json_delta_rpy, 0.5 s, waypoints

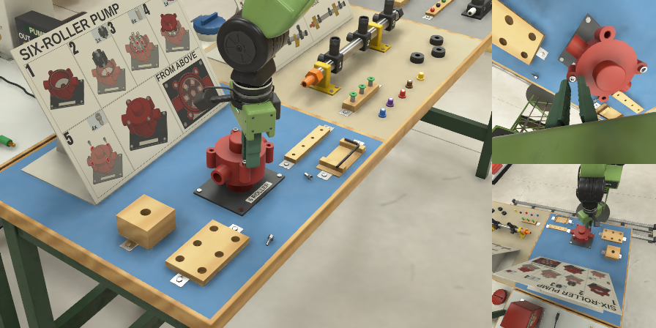R 727 97 86, 0 0 -100, 78 -62 0, 14. Camera 178 902 795, 46 -66 -59, -82 -58 1

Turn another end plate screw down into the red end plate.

{"arm": {"position": {"x": 10.2, "y": 15.6, "z": -1.2}, "rotation": {"roll": -0.1, "pitch": 0.4, "yaw": 0.0}}}
